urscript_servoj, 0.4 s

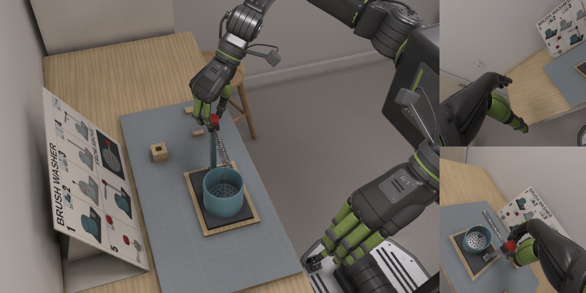R joints 108 67 -100 114 82 -58 28, 490 -248 258, 3 1 -100, 92 39 3, 20, tips 15 30 124, 24 64 125, 6 66 125, -10 42 56, -22 42 51. L joints 114 54 -75 119 86 -98 64, 422 197 401, 0 0 -100, -100 0 0, 96, tips 15 12 123, 21 -106 124, 4 -106 125, -13 -107 122, -28 -104 102. Torso joints 452. Camera 768 460 1010, -26 -61 -75, -93 38 0
servoj([1.8833, 1.1665, -1.7431, 1.9844, 1.4319, -1.0122, 0.4851]) # right
rq_move(203) # right
set_thumb([0.015, 0.030, 0.124]) # right
set_index([0.024, 0.064, 0.125]) # right
set_middle([0.006, 0.066, 0.125]) # right
set_ring([-0.010, 0.042, 0.056]) # right
set_little([-0.022, 0.042, 0.051]) # right
servoj([1.9962, 0.9421, -1.3078, 2.0768, 1.4991, -1.7075, 1.1126]) # left
rq_move(0) # left
set_thumb([0.015, 0.012, 0.123]) # left
set_index([0.021, -0.106, 0.124]) # left
set_middle([0.004, -0.106, 0.125]) # left
set_ring([-0.013, -0.107, 0.122]) # left
set_little([-0.028, -0.104, 0.102]) # left
set_torso([0.452])

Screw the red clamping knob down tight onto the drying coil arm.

servoj([1.9136, 0.9909, -1.7838, 2.0803, 1.0991, -1.4385, 1.4494]) # right
rq_move(242) # right
set_thumb([0.018, 0.050, 0.118]) # right
set_index([0.023, 0.056, 0.122]) # right
set_middle([0.006, 0.055, 0.121]) # right
set_ring([-0.011, 0.043, 0.056]) # right
set_little([-0.021, 0.042, 0.051]) # right
servoj([1.9909, 0.9459, -1.3104, 2.0838, 1.4940, -1.7024, 1.1157]) # left
set_torso([0.455])
